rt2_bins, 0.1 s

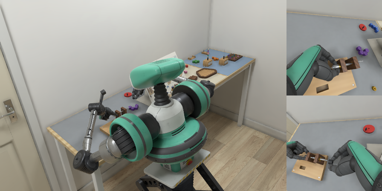R 525 -220 939, -20 73 -66, 95 -1 -30, 4, tips 15 33 125, 16 59 126, 6 44 64, -10 42 57, -22 41 52. L 536 -51 880, -26 -73 -63, -93 1 37, 3, tips 15 -34 124, 16 -59 125, 7 -45 63, -10 -43 56, -22 -42 51. Base. Camera -600 697 1773, 65 -57 -50, -69 -72 -6

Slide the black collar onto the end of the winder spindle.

0 129 130 113 130 133 130 254 128 128 128 128 128 128 128 128 128 128 128 128 128 128 128 128 128 128 128 128 128 255 128 128 128 128 128 128 128 128 128 128 128 128 128 128 128 128 128 128
